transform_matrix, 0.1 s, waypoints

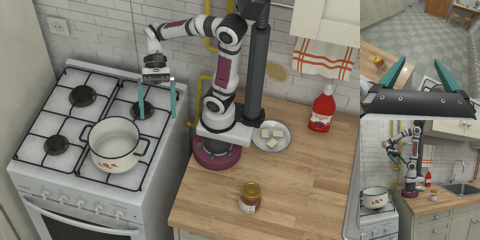R 151 -145 338, 81 30 -51, 38 -92 6, 80. Camera 1108 271 1670, -57 -21 -79, -30 95 -3
matrix: 0.457 0.377 0.806 0.151 0.239 -0.925 0.297 -0.145 0.857 0.057 -0.512 0.338; gripper: 0.080

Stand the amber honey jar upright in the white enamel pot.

matrix: 0.441 0.466 0.767 0.160 0.291 -0.883 0.369 -0.131 0.849 0.060 -0.525 0.328
